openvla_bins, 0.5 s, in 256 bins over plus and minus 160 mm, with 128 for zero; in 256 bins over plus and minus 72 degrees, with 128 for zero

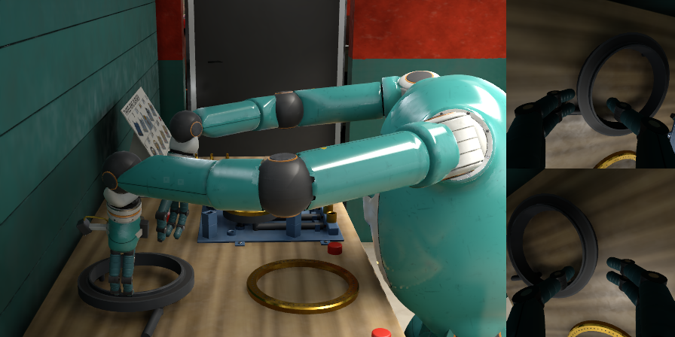R -187 140 1436, -18 98 8, 25 -3 97, 46, tips 0 -32 146, 12 31 147, -12 31 147. L -238 205 1233, -8 85 53, 1 -53 85, 46, tips 0 32 146, 12 -30 147, -12 -31 147. Base. Camera 628, 0 -96 -28

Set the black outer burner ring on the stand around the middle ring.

118 135 125 125 135 130 94 128 128 128 128 128 128 128 128 128 119 133 124 129 133 132 93 128 128 128 128 128 128 128 128 128 128 128 128
